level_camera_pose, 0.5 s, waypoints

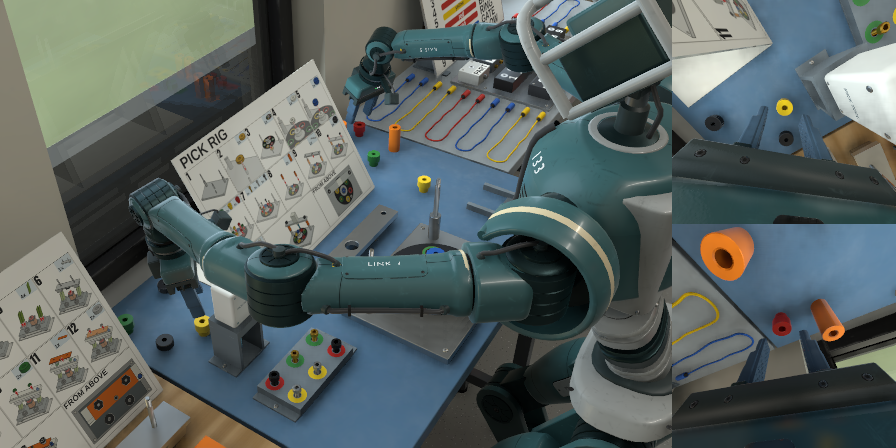R 45 921 1536, -22 94 26, -75 0 -66, 43. L -241 899 912, 17 99 3, 19 0 -98, 44. Base. Camera 1780, -1 63 78, 100 1 0
R511730634478594526425500434043 L440725478517599503519500402044 B500500500

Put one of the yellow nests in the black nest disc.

R511737634
